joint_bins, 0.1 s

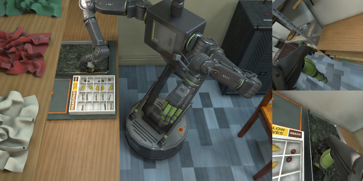R joints 90 52 -120 120 -129 96 -33, 400 -316 27, 1 -3 -100, 33 -94 3, 6, tips 18 32 106, 18 62 108, 6 43 74, -10 40 66, -21 39 59. L joints 114 71 -77 100 86 -92 29, 463 375 384, 0 0 -100, -100 0 0, 96, tips 15 12 123, 21 -106 124, 4 -106 125, -13 -107 122, -28 -104 102. Torso joints 442. Base. Camera 1019 697 1231, -47 -44 -77, -72 69 5

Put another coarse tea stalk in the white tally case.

128 128 128 128 128 128 128 17 128 128 128 128 128 128 128 128 128 128 128 128 128 128 128 128 128 128 128 128 128 128 255 128 128 128 128 128 128 128 128 128 128 128 128 128 128 128 128 128 128 128
